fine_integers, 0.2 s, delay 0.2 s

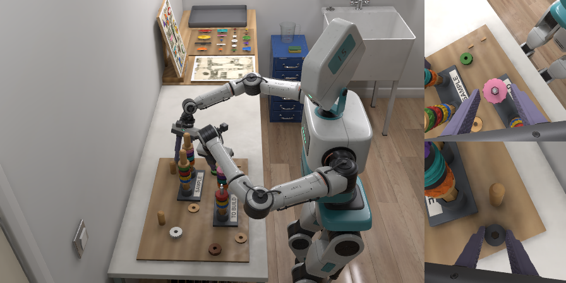R 666 -194 28, 18 33 -93, 87 -49 -1, 42. L 463 48 185, -15 -34 -93, -92 40 0, 63. Base. Camera 386 1319 1335, 7 -78 -62, -100 -6 -4
66560,-19396,2761,-25085,-14655,-4818,4242,46342,4836,18474,15454,-23453,2930,6310,0,0,0

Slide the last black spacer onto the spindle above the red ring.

64724,-18903,7864,-25097,-14660,-4827,3243,49080,7755,19433,15454,-23450,2945,6310,1,1,-2
